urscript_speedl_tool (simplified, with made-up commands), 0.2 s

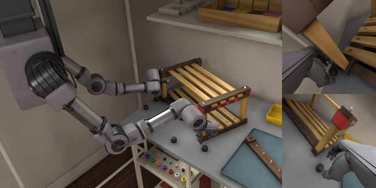R 204 850 907, 1 100 1, 72 -1 69, 41, tips 15 19 124, 23 75 126, 5 75 125, -11 40 66, -27 38 59. L 1 887 1357, 0 100 0, 3 0 -100, 39, tips 15 -20 124, 23 -74 125, 5 -74 125, -11 -40 66, -27 -38 59. Base. Camera 924, -6 54 84, 99 11 0

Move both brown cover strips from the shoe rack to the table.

right: speedl(in_tool([0.007, 0.003, -0.156, 0.01, -0.01, 0.66]), a=5)
right: rq_move(143)
right: set_thumb([0.000, 0.000, 0.000])
right: set_index([0.000, 0.000, 0.000])
right: set_middle([0.000, 0.000, 0.000])
right: set_ring([0.000, 0.000, 0.000])
right: set_little([0.000, 0.000, 0.000])
left: speedl(in_tool([-0.009, -0.008, -0.096, 0.00, 0.00, 0.00]), a=5)
left: rq_move(152)
left: set_thumb([0.000, 0.000, 0.000])
left: set_index([0.000, 0.000, 0.000])
left: set_middle([0.000, 0.000, 0.000])
left: set_ring([0.000, 0.000, 0.000])
left: set_little([0.000, 0.000, 0.000])
set_base([0.000, 0.000, 0.00])
